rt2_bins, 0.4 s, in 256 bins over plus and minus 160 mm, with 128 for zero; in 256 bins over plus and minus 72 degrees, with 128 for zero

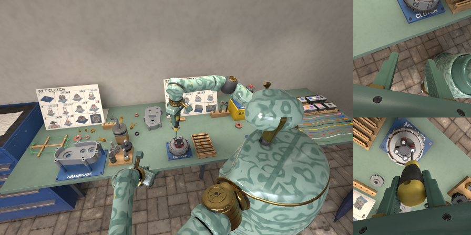R 488 32 278, 2 -1 -100, -26 97 -1, 32. L 403 274 174, 23 -63 -74, -94 -34 0, 42. Base. Camera 34 467 865, 54 -52 -67, -70 -71 -1

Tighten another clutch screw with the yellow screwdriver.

0 128 129 131 127 129 220 203 128 128 128 128 128 128 157 128 128 128
